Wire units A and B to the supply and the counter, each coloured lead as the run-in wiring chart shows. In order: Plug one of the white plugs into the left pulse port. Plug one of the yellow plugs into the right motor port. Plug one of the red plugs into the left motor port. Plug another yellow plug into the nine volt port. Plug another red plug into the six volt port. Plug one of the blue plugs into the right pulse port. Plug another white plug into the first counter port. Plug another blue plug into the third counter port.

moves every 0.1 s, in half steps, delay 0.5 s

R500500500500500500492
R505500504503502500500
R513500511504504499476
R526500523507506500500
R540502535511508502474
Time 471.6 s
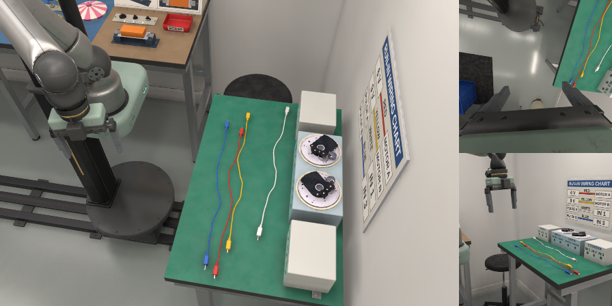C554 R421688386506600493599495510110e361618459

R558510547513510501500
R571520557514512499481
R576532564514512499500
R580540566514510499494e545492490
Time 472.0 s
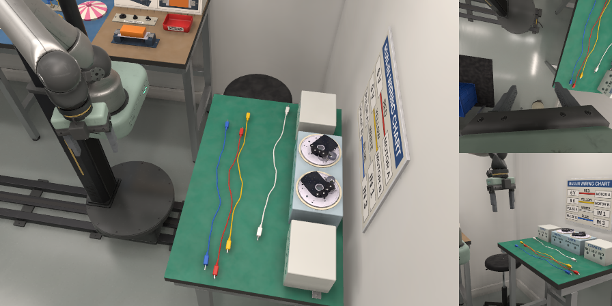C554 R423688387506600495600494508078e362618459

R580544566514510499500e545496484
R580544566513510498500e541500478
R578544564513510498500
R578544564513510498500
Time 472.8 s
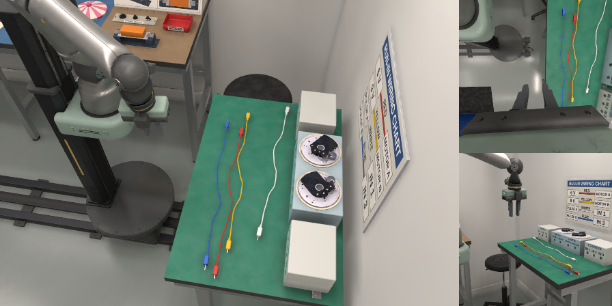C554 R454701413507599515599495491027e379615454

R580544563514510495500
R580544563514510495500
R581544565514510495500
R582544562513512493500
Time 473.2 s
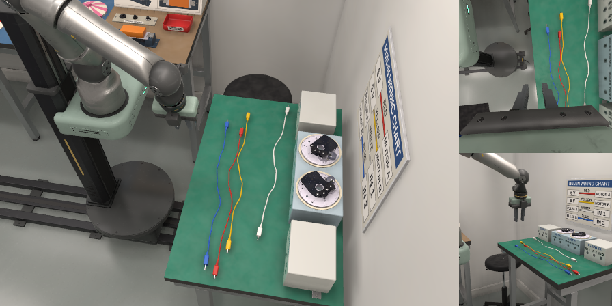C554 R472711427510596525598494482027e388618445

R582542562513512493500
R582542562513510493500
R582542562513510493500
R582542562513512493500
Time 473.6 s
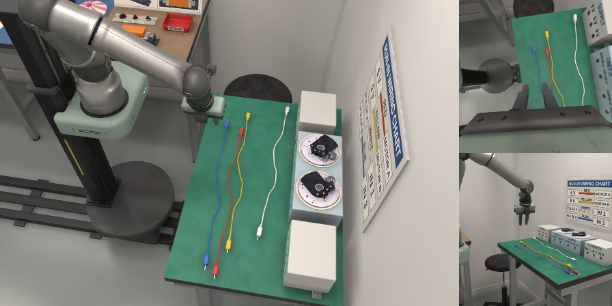C554 R490721442514593534596494474027e400624435

R582542562513512493500
R583542561511512492500
R583542561511512492500
R583542561511510492500
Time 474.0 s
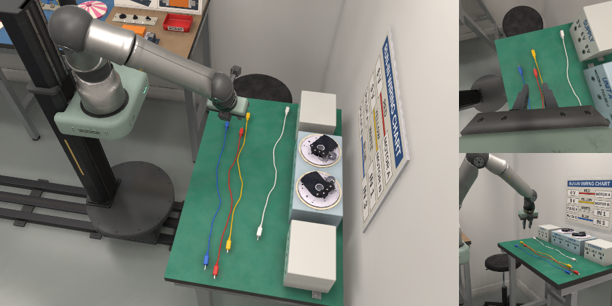C554 R508730456521589541594494466027e416632428

R582542559511510492500
R577542555511512492500
R568538547510512490500
R556532536510512490500
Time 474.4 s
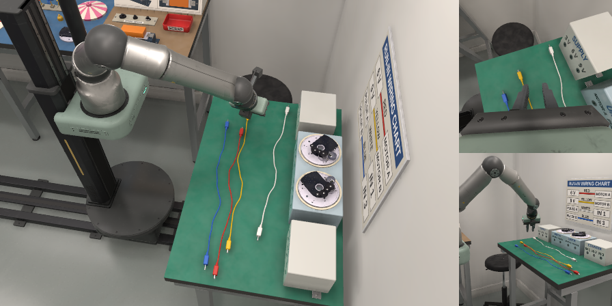C554 R526740470528584547590494457027e433642425

R542524527510510493500
R528514514505506494500
R515506507
R504502499500502497500
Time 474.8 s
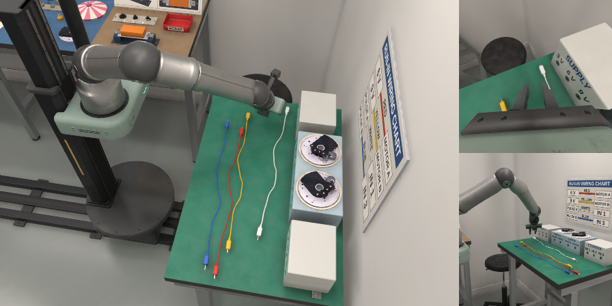C554 R543750484536578552586494450027e449654427

hold
hold
hold
hold
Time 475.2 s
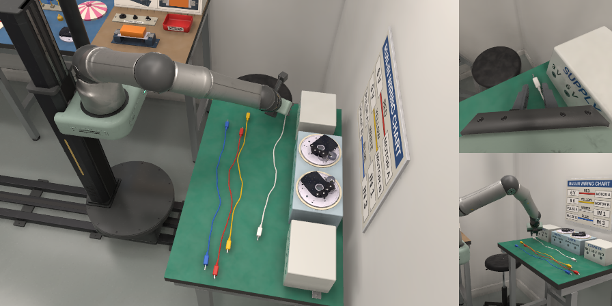C554 R551755489542573554583493444027e456662428

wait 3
R505506504502498503497
R510514507504496505500
R511520512
R511522515502498503500
R511522515
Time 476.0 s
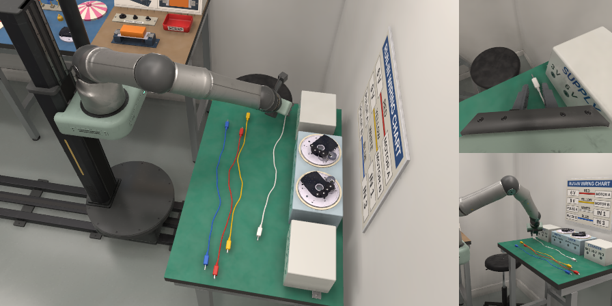C554 R551755489543573554582493444027e456663427

R510520510
R507512510
R504508505
R501504502
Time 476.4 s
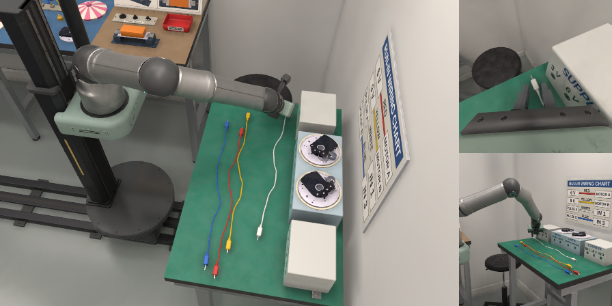C554 R553758490541573556584495445024e459666428

hold
R501500502500500500476
R500500500
hold
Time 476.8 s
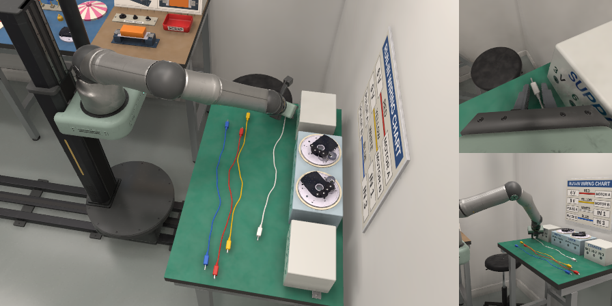C554 R555761493539573556584497446024e462670429

hold
hold
hold
hold
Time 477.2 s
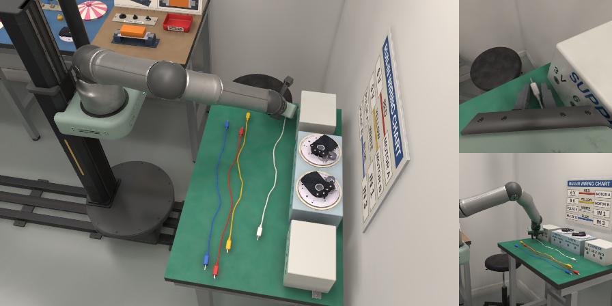C554 R555762493539573556584497446012e463670430

R499486498500502500500
R500470493500506500500
R499458481500516500500
R497458465500526500500
R493466446500534500500
R491478430501536502500
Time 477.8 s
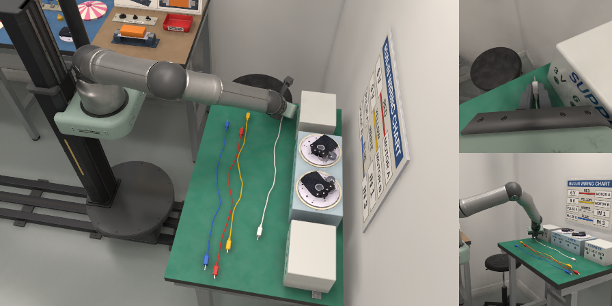C554 R555762493540572556584497446012e463670429

R487490418501536502500
R486496416500536500500
R485498415500536500500
R486500412501536502500
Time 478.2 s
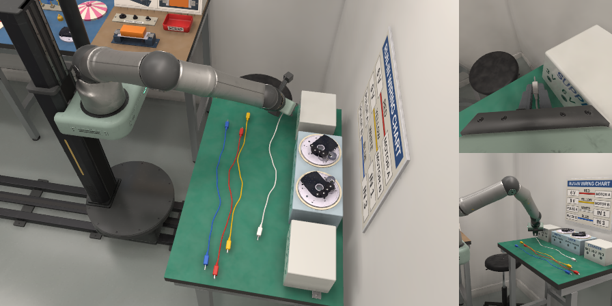C554 R555754489546572551577497436012e458661430

R486502412501536502500
R485500415500536500500
R484500413500536500500
R484502413500536500500
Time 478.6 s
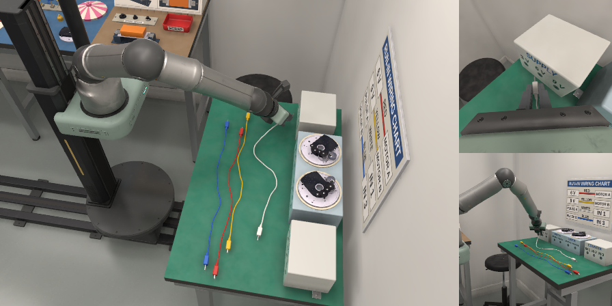C554 R552751472558572537556497417012e450653429

R485504417500536500500
R485506422500536500500
R486510433500536500500
R490510448500534500500
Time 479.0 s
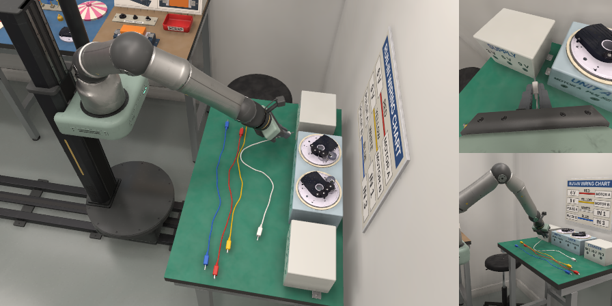C554 R549751453566573521531499405012e444648428

R493506466500524500500
R496504478500516500500
hold
R500500497500502500500
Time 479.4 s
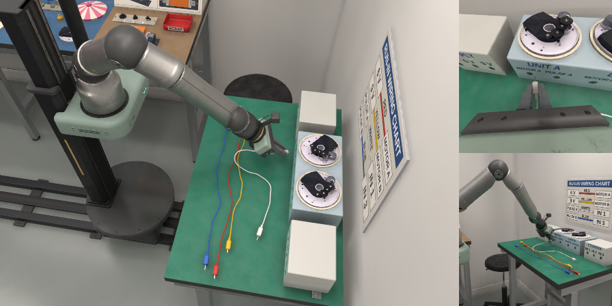C554 R545752434569572502504499400012e442644429

hold
hold
hold
hold
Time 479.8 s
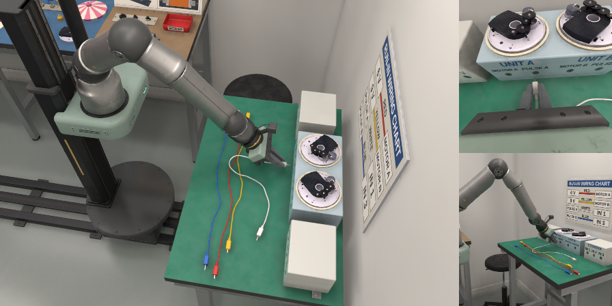C554 R543753426568572489485500401012e444642433

R498500501
R500502503
hold
R500500500
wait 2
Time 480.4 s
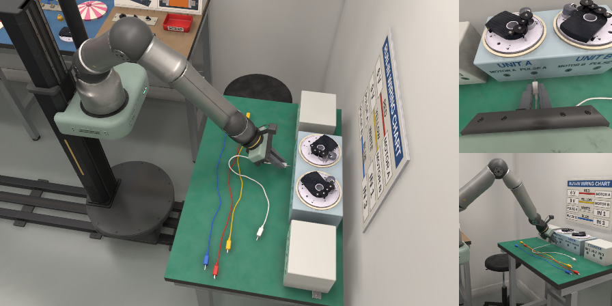C554 R544753425568572489484500401012e444642434

R507500500
R513498498
R513500498
R510500497
R512500496
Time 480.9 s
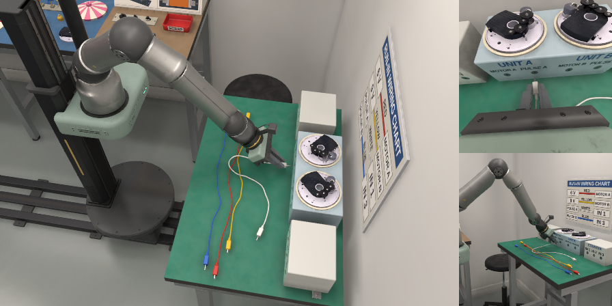C554 R543754425568572489484500401012e444642434

R513500498
R516500498
R520500498
R520500498
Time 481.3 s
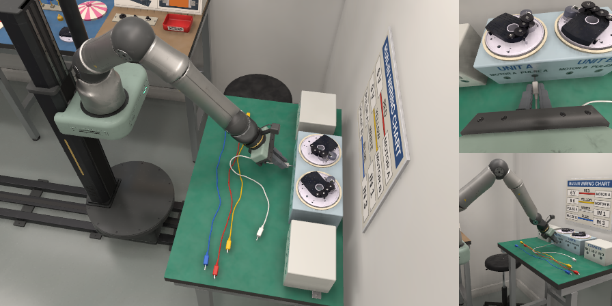C554 R545753425568572489484500401012e446643434

R522500496
R519500499
hold
hold
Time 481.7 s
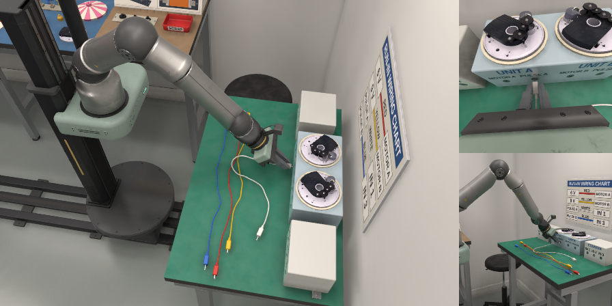C554 R548753425568573489484500401012e448644435

R507500500
R500498500
R498498501
hold
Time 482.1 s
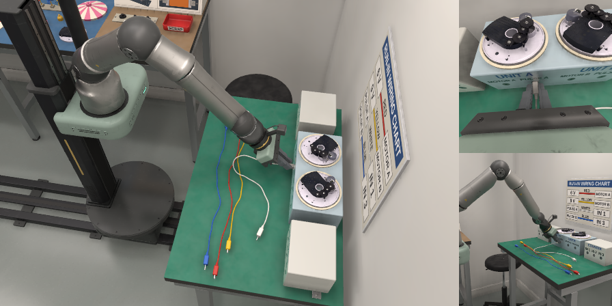C554 R549754424567573489484500401012e449644437

hold
R498498501500500500515
hold
hold
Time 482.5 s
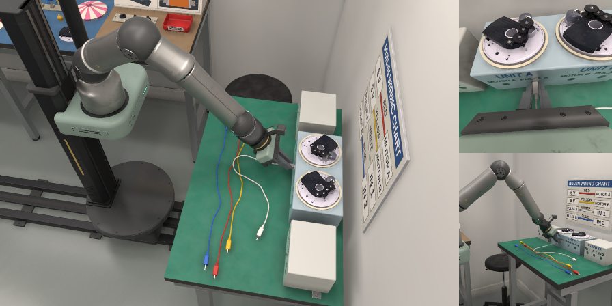C554 R549754424568573489484500401012e449644436

hold
R500502500
hold
hold
hold
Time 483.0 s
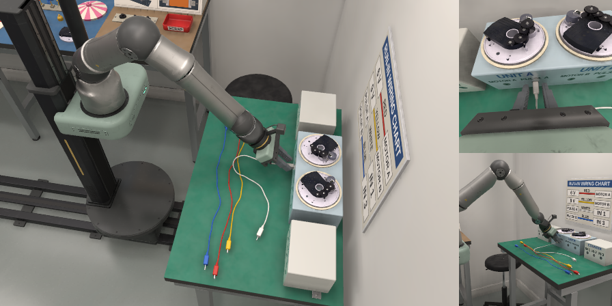C554 R549753425568573488484500401027e448644436

R496490501
R488480501
R478476496500508500500
R469478488500518500500
R465486479500526500500e490472527
R463492465500534500500e497478530
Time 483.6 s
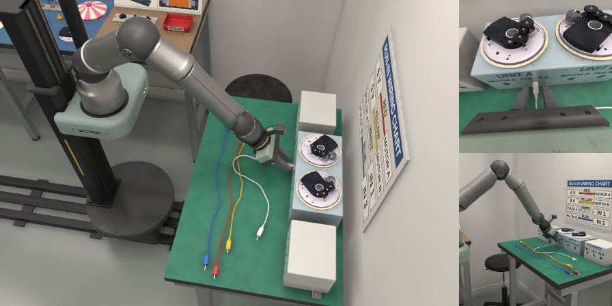C554 R549753424568573488484500401027e448644436

R462498454500536500500e505482534
R463500448500536500500
R462500441500538500500
R462500441500538500500
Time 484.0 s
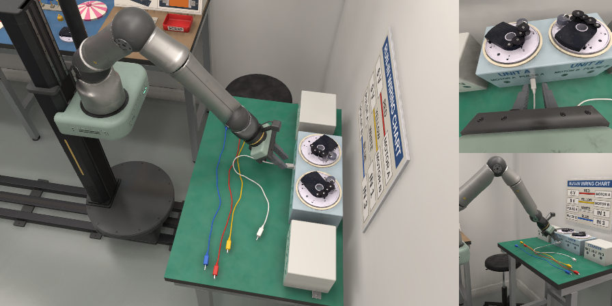C554 R544749423567573484477500403027e445638440

R462500444500538500500
R462500444498538501500
R463500443498538501500e516502523
R462500444500538500500e516506515
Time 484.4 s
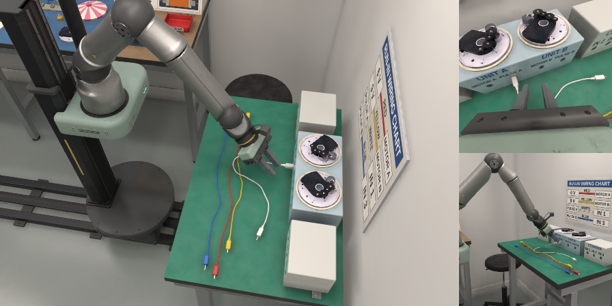C554 R536748414561572467453500412027e446634446

R461502442500538500500
R463500445498536501500
R461500447498538501500
R460500445499538498500
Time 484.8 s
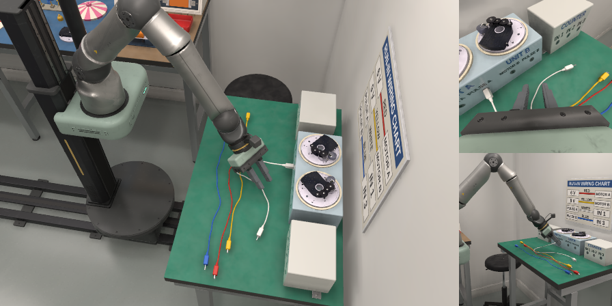C554 R528748401549572451429500429027e449633452

R460502448500538500500
R461504447500538500500
R463512448500536500500
R462520451498536501500
